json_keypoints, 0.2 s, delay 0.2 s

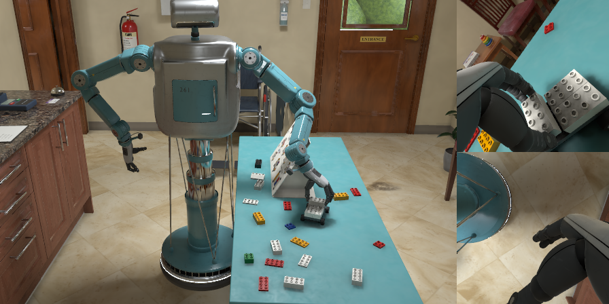R -3 -303 767, -73 41 -55, 45 -33 -83, 96, tips 15 -12 123, 21 106 124, 4 106 125. L 413 523 788, 0 0 -100, -33 -94 0, 57, tips 15 -11 124, 21 -83 125, 4 -83 125. Base. Camera 2030 244 1707, -91 -5 -40, -5 100 0
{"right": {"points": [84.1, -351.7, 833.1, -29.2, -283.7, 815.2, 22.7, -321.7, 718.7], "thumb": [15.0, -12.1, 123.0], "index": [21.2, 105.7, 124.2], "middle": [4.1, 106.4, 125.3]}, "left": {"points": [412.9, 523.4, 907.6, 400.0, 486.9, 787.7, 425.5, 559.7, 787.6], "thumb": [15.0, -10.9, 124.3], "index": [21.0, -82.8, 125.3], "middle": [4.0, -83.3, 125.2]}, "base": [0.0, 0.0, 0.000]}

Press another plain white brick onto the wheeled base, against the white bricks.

{"right": {"points": [84.2, -351.6, 833.0, -29.1, -283.6, 815.2, 22.7, -321.6, 718.6], "thumb": [15.0, -12.0, 123.1], "index": [21.2, 105.6, 124.3], "middle": [4.0, 106.3, 125.3]}, "left": {"points": [415.4, 522.2, 894.6, 405.0, 492.8, 774.6, 425.5, 551.4, 774.6], "thumb": [18.3, -49.6, 114.6], "index": [19.9, -55.8, 120.3], "middle": [3.9, -68.4, 122.2]}, "base": [0.1, 0.0, 0.000]}
